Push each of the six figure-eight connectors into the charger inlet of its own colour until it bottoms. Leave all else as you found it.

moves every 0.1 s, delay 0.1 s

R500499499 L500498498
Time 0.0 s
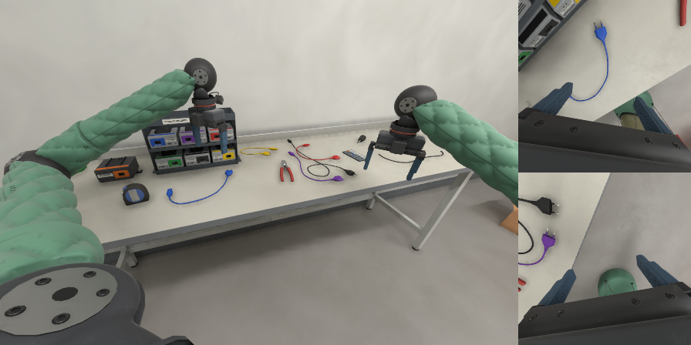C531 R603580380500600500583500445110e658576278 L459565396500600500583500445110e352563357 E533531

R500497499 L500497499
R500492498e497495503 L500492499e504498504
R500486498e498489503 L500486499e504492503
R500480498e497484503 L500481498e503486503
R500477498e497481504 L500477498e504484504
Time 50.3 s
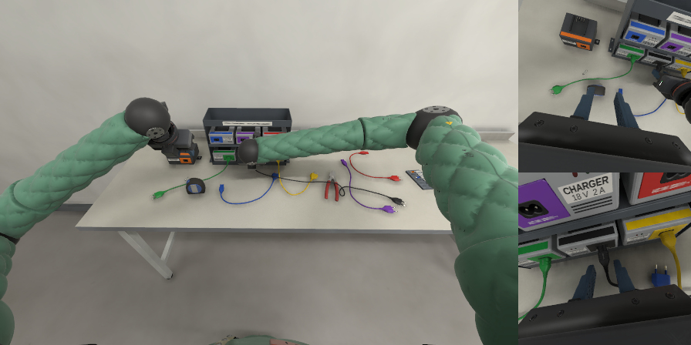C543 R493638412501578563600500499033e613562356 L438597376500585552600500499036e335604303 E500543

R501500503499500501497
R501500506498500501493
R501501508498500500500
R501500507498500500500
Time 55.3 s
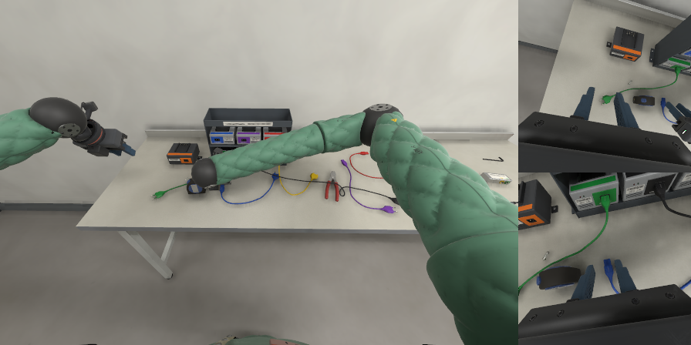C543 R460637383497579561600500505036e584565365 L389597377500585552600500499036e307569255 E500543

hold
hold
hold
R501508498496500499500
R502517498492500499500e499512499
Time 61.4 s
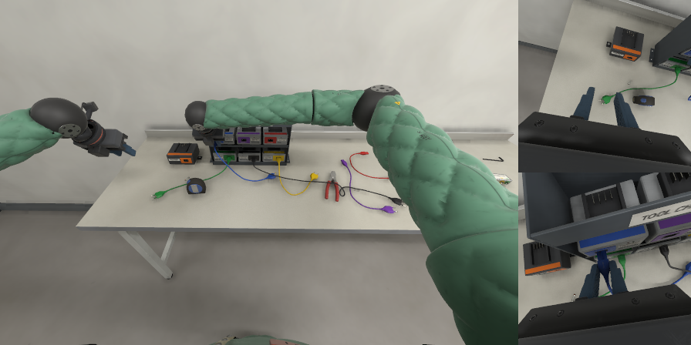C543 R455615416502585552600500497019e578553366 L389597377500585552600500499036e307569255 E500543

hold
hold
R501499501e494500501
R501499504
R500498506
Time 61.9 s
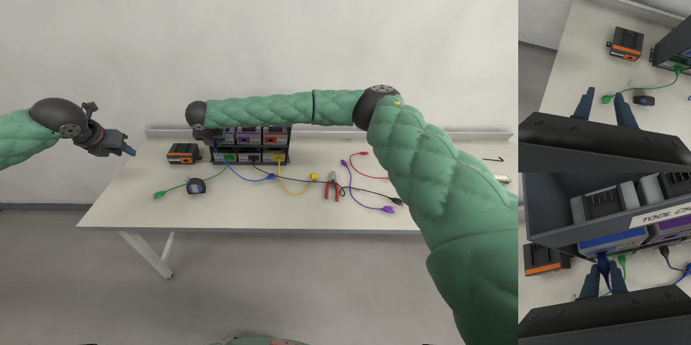C543 R455615417502585552600500497019e578552366 L389597377500585552600500499036e307569255 E500543

R501498507
R501499508
R501499507
R501499509
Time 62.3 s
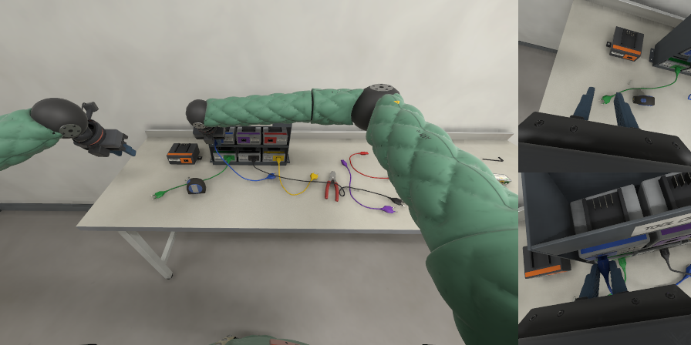C543 R455615419502586551600499497019e577553366 L389597377500585552600500499036e307569255 E500543

R501499510
hold
hold
hold
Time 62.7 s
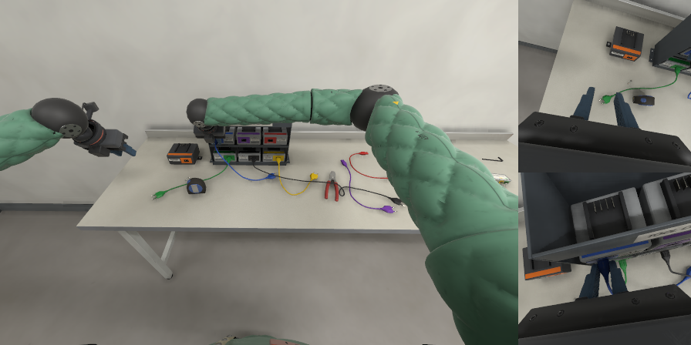C543 R455615420502586551600499497019e577553367 L389598378500585552600500499036e307570256 E500543

R501499502
R501499499502500501517
R501498498
hold
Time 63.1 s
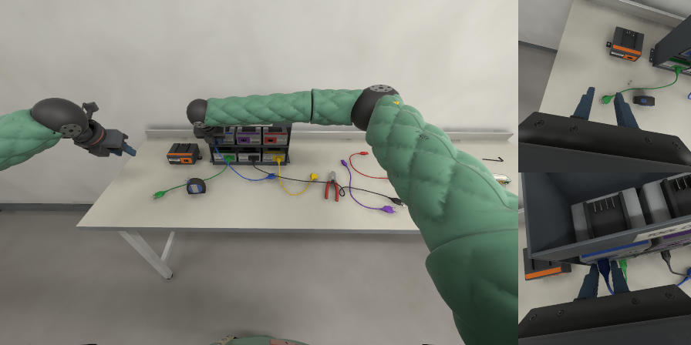C543 R455615420501585552600500497036e578553366 L389598377500585552600500499036e307569255 E500543

hold
R503495496
R509485492
R520475487500499500500e515489498
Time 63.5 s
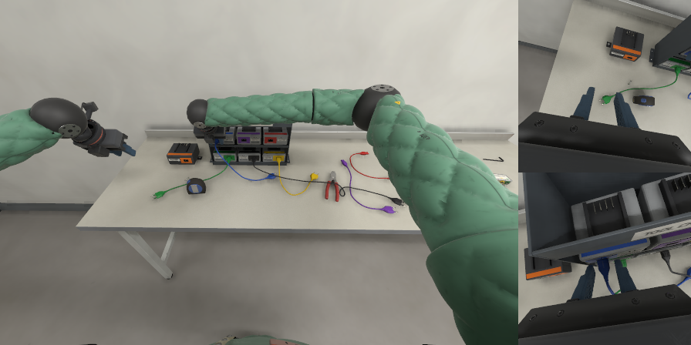C543 R456613418501585552600500497036e580552366 L389597377500585552600500499036e307569254 E500543

R537471485e534485494 Le502507505
R553474485500498500500e547486490
R563483487e555494486
R565486490500498500500e559494482
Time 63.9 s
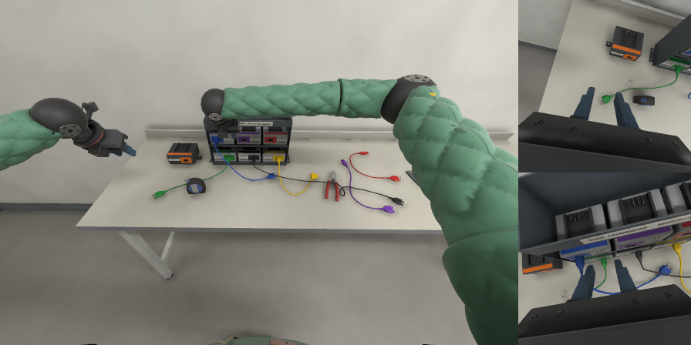C543 R475603412500585553600500500036e599545361 L389597377500585552600500499036e307569255 E500543

R567493493e560500479
R567498496500498500500e558503476
R566502500e556506474
R567506503499499500497e555507471
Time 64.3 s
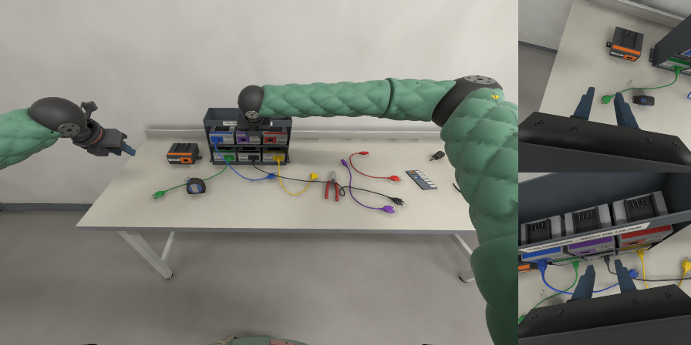C543 R502602411498585553600500502036e625545351 L389597377500585552600500499036e306569254 E500543

R567509505499499500497e553510469
R565512506500498500500e548510468
R564513507e543508468
R565515507500498499500
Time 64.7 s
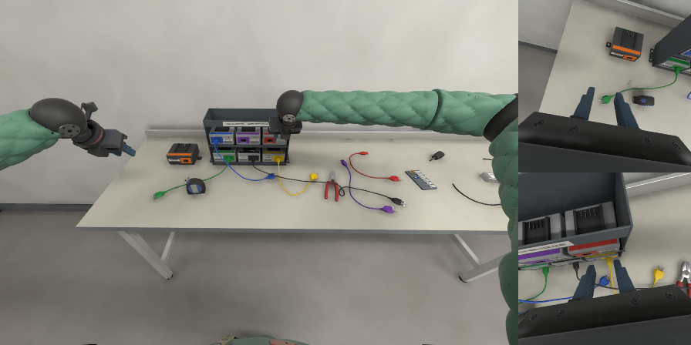C543 R529607414497585553600501505033e646548336 L388597377500585552600500499036e306569254 E500543

R564514508
R565516508500499500500e536512465
R564516508500498500500e532508466
R564517508500498500500e530508466
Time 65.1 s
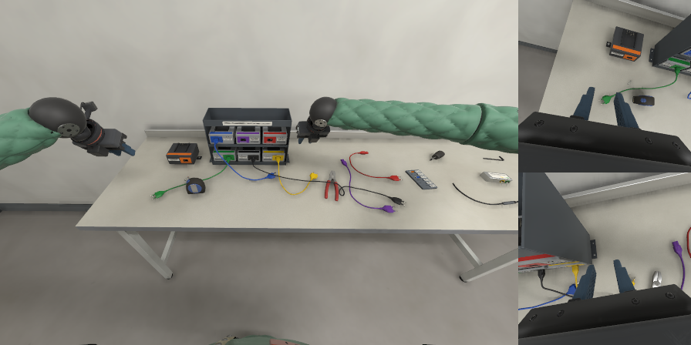C543 R555614417496585552600500507033e663551320 L388597377500585552600500499036e306569254 E500543

R564518509e527508467
R563519509501499500500e523510469
R563520510501498500500e521509470
R562522509e517507474
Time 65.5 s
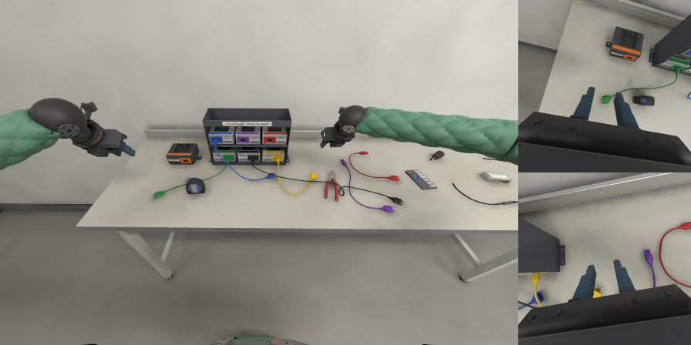C543 R581622421495585553600500510033e673555305 L388597377500585552600500499036e305568254 E500543

R560524508500499500500
R553525507500499500500
R538522505
R524518503500499500500
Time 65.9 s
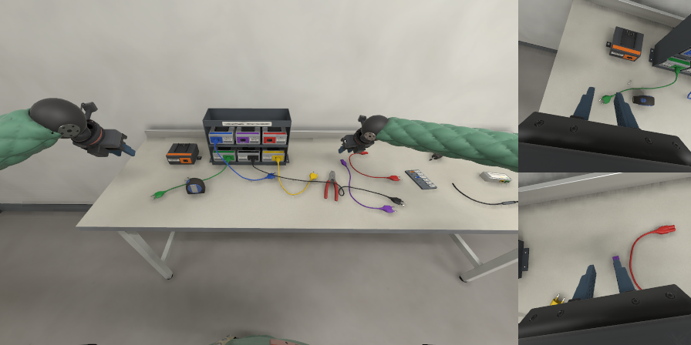C543 R602633424494585552599500511033e679558296 L388597377500585552600500499036e305569255 E500543

R511512501
R505508500
hold
hold
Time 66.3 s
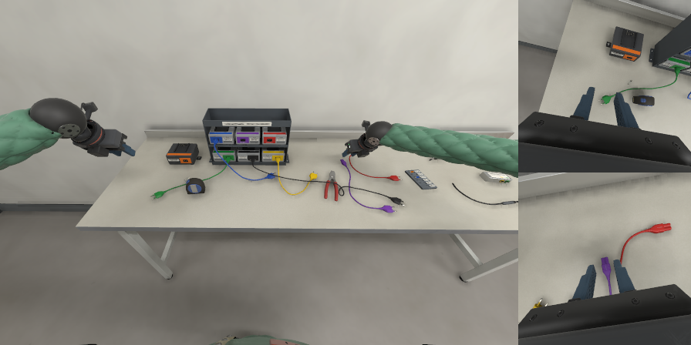C543 R605637425494585552599500512033e679559295 L388597377500585552600500499036e305569254 E500543

hold
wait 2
R499499499
hold
hold
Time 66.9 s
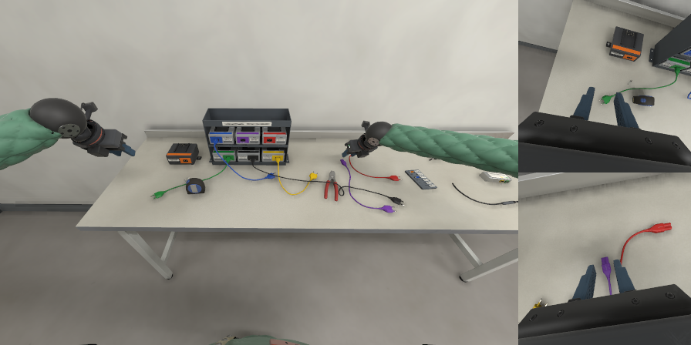C543 R605637425494585552599500512033e679559295 L388597377500585552600500499036e305569254 E500543

R500498499
hold
R500500499
R500507498
R499516497e496504507
R499522498
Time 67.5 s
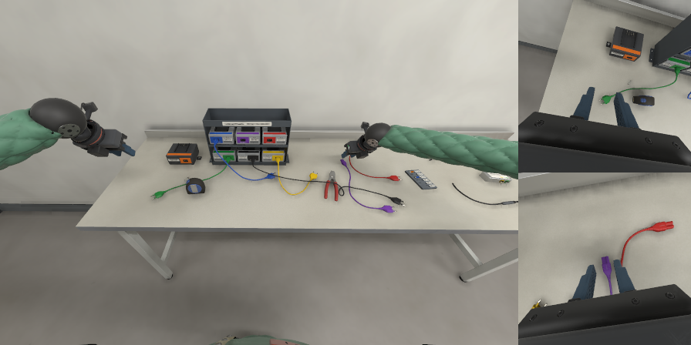C543 R605640425494585552599500512033e679560296 L388597377500585552600500499036e305569255 E500543

R500523498
R500519498
R500512499501501500500
R500504499
